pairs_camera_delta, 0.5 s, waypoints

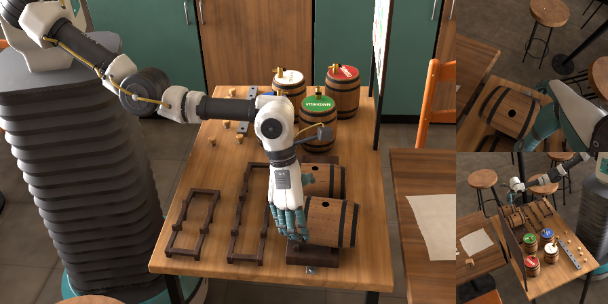R 177 123 1089, 47 47 75, -20 88 -43, 96, tips 15 -20 118, 21 114 120, 4 114 121, -13 115 117, -28 112 97. Base. Camera 918, -10 -79 -60

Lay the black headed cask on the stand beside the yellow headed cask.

position x=+0 y=+0 z=-1 rotation rx=+0.1 ry=+0.0 rz=+0.0 thumb thumb_x=+0 thumb_y=+0 thumb_z=+0 index index_x=+0 index_y=-1 index_z=+0 middle middle_x=+0 middle_y=+0 middle_z=+0 ring ring_x=+0 ring_y=+0 ring_z=+0 little little_x=+0 little_y=+0 little_z=+0 | base forward=+0 left=+0 turn_left=+0.0
